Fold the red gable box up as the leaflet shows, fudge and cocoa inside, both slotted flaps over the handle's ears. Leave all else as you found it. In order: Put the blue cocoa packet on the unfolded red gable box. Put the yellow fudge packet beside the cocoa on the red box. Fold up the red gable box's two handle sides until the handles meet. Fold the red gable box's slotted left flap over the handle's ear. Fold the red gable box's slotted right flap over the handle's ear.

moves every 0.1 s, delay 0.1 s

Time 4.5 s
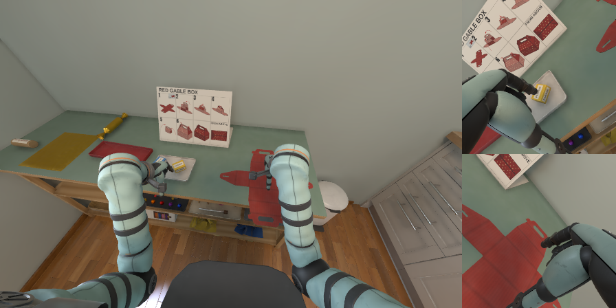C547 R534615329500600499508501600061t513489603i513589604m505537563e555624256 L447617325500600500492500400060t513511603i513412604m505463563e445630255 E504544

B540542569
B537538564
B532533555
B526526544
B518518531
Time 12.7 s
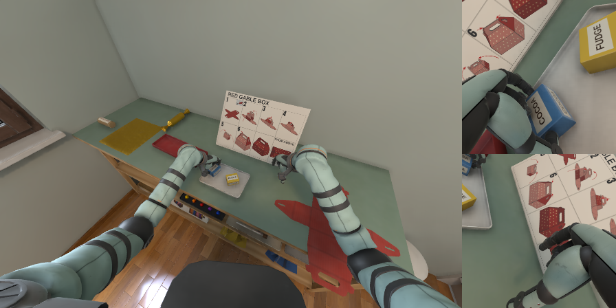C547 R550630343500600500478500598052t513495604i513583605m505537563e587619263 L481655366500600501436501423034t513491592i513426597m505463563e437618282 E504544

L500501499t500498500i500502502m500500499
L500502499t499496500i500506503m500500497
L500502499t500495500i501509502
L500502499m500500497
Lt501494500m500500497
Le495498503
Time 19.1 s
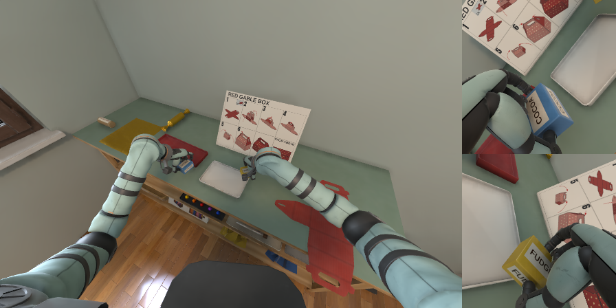C547 R524638349500600501469499595026t514513591i514565591m505539553e586607281 L454630352500600501443500418032t512490591i513428597m505462553e415617272 E504544

R549484489500493500500
R549484490499493500500
R546486490499494500500
R529491494
R510496498500499500500
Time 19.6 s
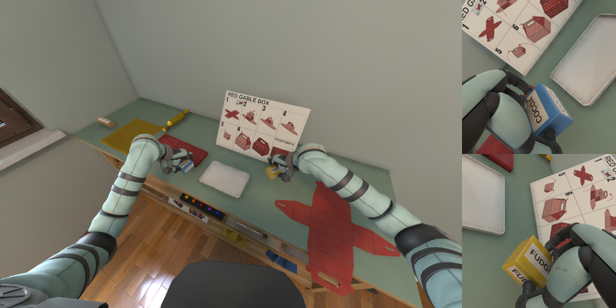C547 R549631344500600501458499591026t514513591i514565591m505539553e608600271 L454630352500600501443500418032t513489591i513427597m505462553e415617273 E504544

hold
hold
hold
B498493496
B494481489
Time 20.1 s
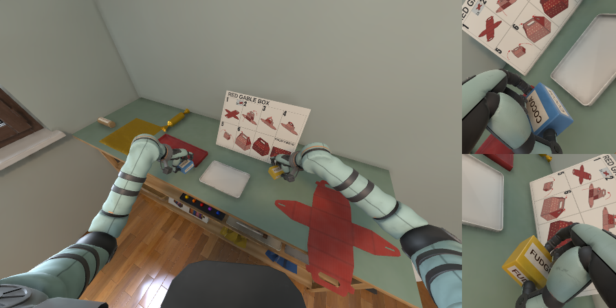C547 R550630344500600501457499590026t514513591i514565591m505539553e610599270 L454630352500600501443500418032t513489591i513427597m505462553e415617272 E504544

R504498497500500500500 B489468482
B485458476
B483450471
B481444468
B480442467
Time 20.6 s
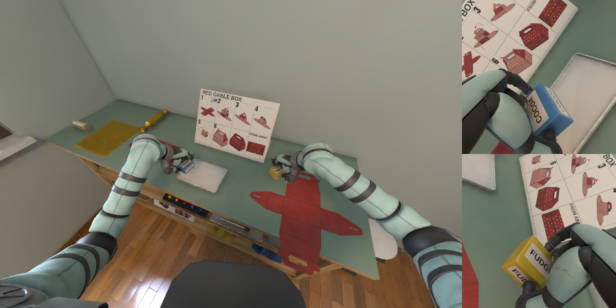C547 R551630343500600500457500590026t514513591i514565591m505539553e607599272 L455630351499600501443500418032t513489591i513427597m505462553e412618273 E504544

B480444467
B482450470
B485457475
B489467481
B494480488
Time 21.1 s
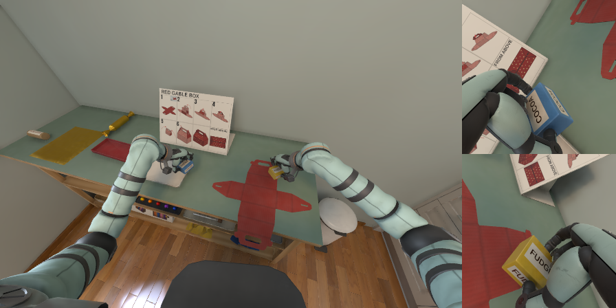C547 R549630344500600501457499590026t514513591i514565591m505539553e606599272 L453630352499600501443500418032t513489591i513427597m505462553e411618273 E504544

B498492495
hold
hold
hold
R503498497
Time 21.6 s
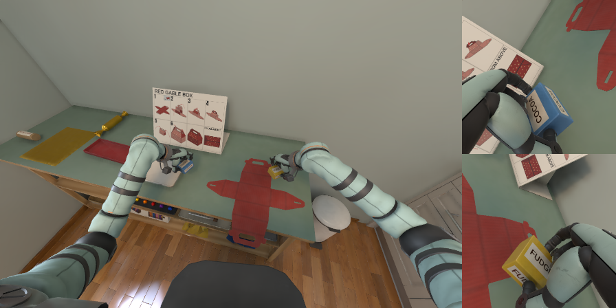C547 R550630344500600500457500590026t514513591i514565591m505539553e611599270 L454631352500600500443500418032t513489591i513427597m505462553e416617272 E504544

hold
hold
hold
hold
hold
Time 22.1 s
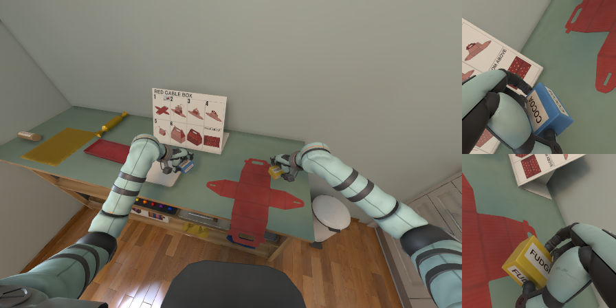C547 R550630344500600500457500590026t514513591i514565591m505539553e610599270 L454630352499600501443500418032t513489591i513427597m505462553e415617273 E504544

R500499499 L500499499e495498501
R501505498e504499504 L501505499e475491505
R500513499e509501507 L501512499e459486509
R500516500e509505508 L499516499e457484511
R500512500e508504507 L498513499e462479512
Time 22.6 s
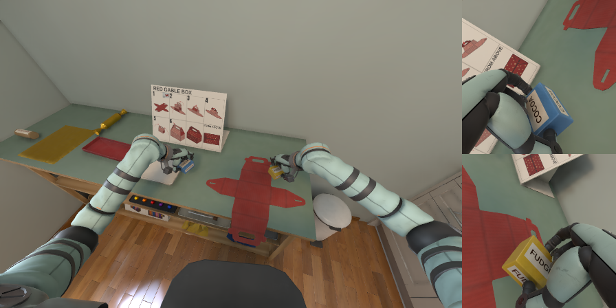C548 R550631343500600500457500590026t514513591i514565591m505539553e612595270 L454630351499600501443500418032t513489591i513427597m505462553e405610273 E504544

R500504499e506497506 L499505499e470473511
Re503495503 Le483478507
L500496498
Lt499496500i501508499
hold
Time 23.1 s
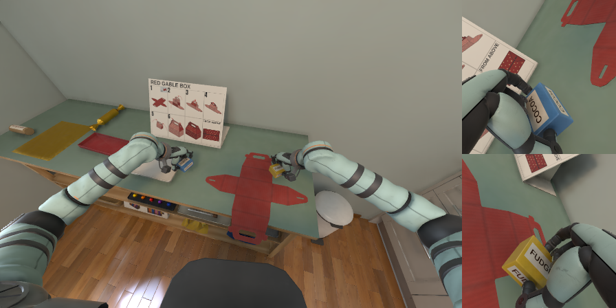C548 R550629341500600500457500590026t514513591i514565591m505539553e615591270 L454629349499600501443500418032t513489591i513427597m505462553e392597275 E504544

R500499499 L501499499
R503499493500506500500 L517500496500502500500
R507499485500513500500 L538501492500504500500
R510500481500516500500 L549501489500505500500
R511500481500516500500 L552501488500505500500t501494499
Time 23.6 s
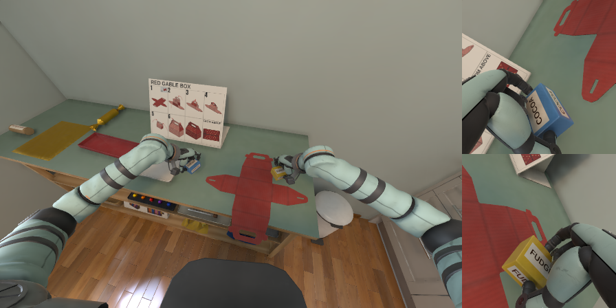C548 R552630337500600500469500595026t514513591i514565591m505539553e616592268 L465630347500600500440500420033t512490592i513428597m505462553e396599278 E504544

R511501481500516500500 L551501488500505499500
R510501481500516500500 L550501489500505499500
R509500481500516500500 L550501489500506500500e536511514
R508500481500516500500 L550501489500506500500
R509501480500517500500 L550502489500505499500
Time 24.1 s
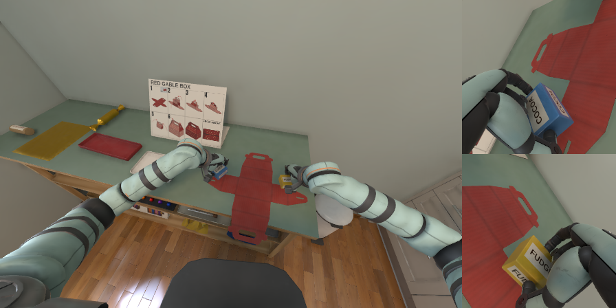C548 R557631327500600501500499600026t514513591i514565591m505539553e618595261 L493632341499600500432500427032t513490591i513428597m505462553e413605287 E504544

R509501481499516500500 L549502488500505499500
R505499487499510500500 L544504489500505499500
R501499495500504499500 L537508491500505499500
R499499499500501499500 L524515494
L512522497
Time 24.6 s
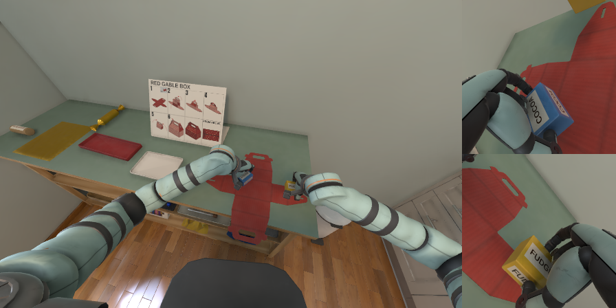C548 R560632321500600501519499598026t514513591i514565591m505539553e618598257 L516636336500600500425500433032t513490591i513427597m505462553e431607292 E504544

L504524498
L501522498
L499517499
L499512499
L499506499
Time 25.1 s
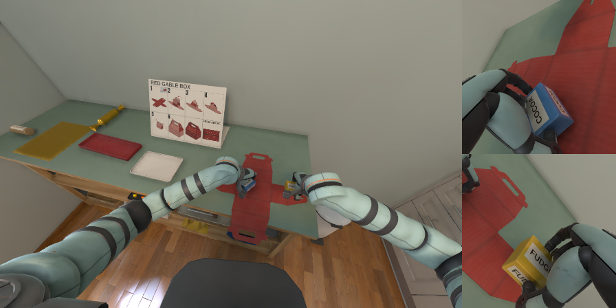C548 R560632321500600500519500598026t514513591i514565591m505539553e618598257 L519648336500600500425500434032t513490591i513427597m505462553e435611288 E504544

hold
hold
hold
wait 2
R499499498
hold
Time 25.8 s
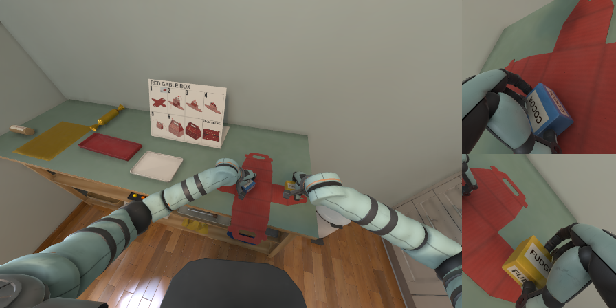C548 R560632321500600500519500598026t514513591i514565591m505539553e618598257 L519649335500600500425500434032t513490591i513427597m505462553e435612288 E504544

hold
R499498499 L499498499t500496500i500506500
L499497499t500498500i500503500
L499496499t500501500i500500501
L499494499t499501500i500499502
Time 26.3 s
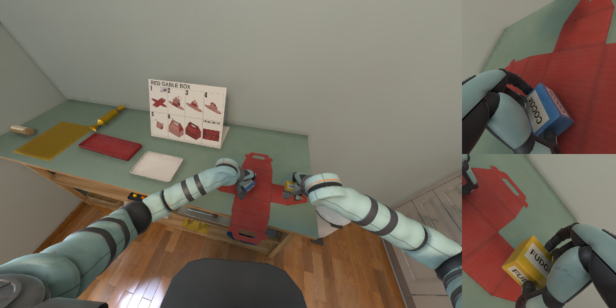C548 R560632320500600500519500598026t514513591i514565591m505539553e618598257 L519649335500600500425500433033t513490592i513427597m505462553e435612288 E504544

L499489499t499502500i500498503
L499484499t500502501i500498504
L498481498t501505503i500496505
L496480497500501500500t500508508i500493505m500501504
L490483494500506500500t500509510i500496503m500500505
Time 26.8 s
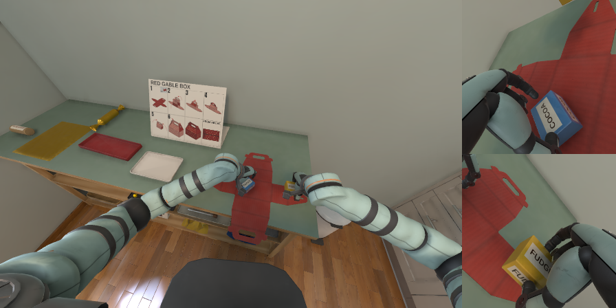C548 R560632320500600500519500598026t514513591i514565591m505539553e618598257 L518642335501600500425500434040t513494594i512421603m505462553e434610289 E504544

R496498500 L485487490500512500500i500500501m500500505
R480500507 L480492487500516500500i500502499m500500505
R464503515 L476496485500518500500m500501504
R457504518 L473498484499519500500m500501504
R458505517 L473498484499519500500
